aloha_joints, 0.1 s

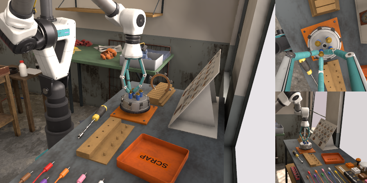R joints 144 19 -127 121 127 -57 119, 473 -29 118, 0 0 -100, 73 -69 0, 16, tips 0 -14 200, 13 7 199, -13 7 199. Torso joints 291. Base. Camera 848 -803 482, -37 84 -40, 91 42 4
[2.513, 0.327, -2.220, 2.118, 2.220, -0.996, 2.073, 0.09, 0.000, -0.014, 0.200, 0.013, 0.007, 0.199, -0.013, 0.007, 0.199, 0.291, 0.000, 0.000, 0.000]

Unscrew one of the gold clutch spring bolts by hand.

[2.594, 0.237, -2.317, 2.115, 2.322, -0.891, 2.579, 0.09, 0.000, -0.014, 0.200, 0.013, 0.008, 0.199, -0.012, 0.007, 0.199, 0.291, 0.000, 0.000, 0.000]
